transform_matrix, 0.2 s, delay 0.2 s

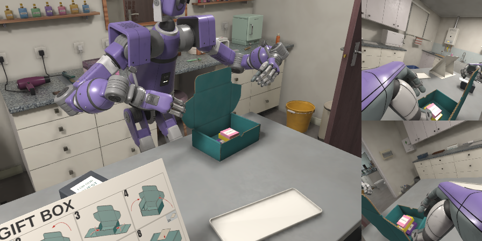R 387 -203 1056, -19 79 -58, 96 26 5, 36, tips 15 22 124, 21 72 125, 4 72 125, -13 72 121. L 410 220 1065, -24 -77 -59, -86 44 -23, 36, tips 15 -21 124, 21 -72 125, 4 -72 125, -13 -73 122. Base. Camera 1147 -786 1467, -70 56 -44, 63 78 -3
right matrix: -0.190 0.964 -0.188 0.387 0.554 0.263 0.790 -0.203 0.811 0.046 -0.584 1.056; gripper: 0.036; thumb: 0.015 0.022 0.124; index: 0.021 0.072 0.125; middle: 0.004 0.072 0.125; ring: -0.013 0.072 0.121
left matrix: -0.441 -0.865 -0.240 0.410 -0.450 0.445 -0.774 0.220 0.776 -0.234 -0.585 1.065; gripper: 0.036; thumb: 0.015 -0.021 0.124; index: 0.021 -0.072 0.125; middle: 0.004 -0.072 0.125; ring: -0.013 -0.073 0.122
base: 0.000 0.000 0.000

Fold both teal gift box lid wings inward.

right matrix: -0.087 0.982 -0.170 0.372 0.417 0.191 0.888 -0.191 0.905 0.006 -0.426 1.053; thumb: 0.015 0.021 0.124
left matrix: -0.176 -0.969 -0.176 0.399 -0.438 0.237 -0.867 0.224 0.881 -0.075 -0.466 1.056; thumb: 0.015 -0.021 0.125; ring: -0.013 -0.072 0.122
